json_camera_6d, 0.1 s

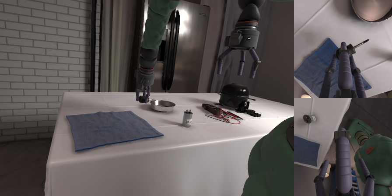R 306 -75 603, -9 97 23, 99 11 -11, 102. L -22 2 883, -13 84 53, 96 -2 27, 38. Camera 295, 9 -97 -22
{"right": {"position": [0.306, -0.075, 0.603], "rotation": [0.129, -0.214, 0.968, 0.988, 0.113, -0.106], "gripper": 0.102}, "left": {"position": [-0.022, 0.002, 0.883], "rotation": [-0.233, -0.546, 0.805, 0.964, -0.018, 0.266], "gripper": 0.038}}

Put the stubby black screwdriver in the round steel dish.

{"right": {"position": [0.306, -0.075, 0.603], "rotation": [0.129, -0.213, 0.968, 0.988, 0.112, -0.106], "gripper": 0.102}, "left": {"position": [0.026, -0.012, 0.941], "rotation": [-0.190, -0.645, 0.740, 0.972, -0.018, 0.234], "gripper": 0.029}}
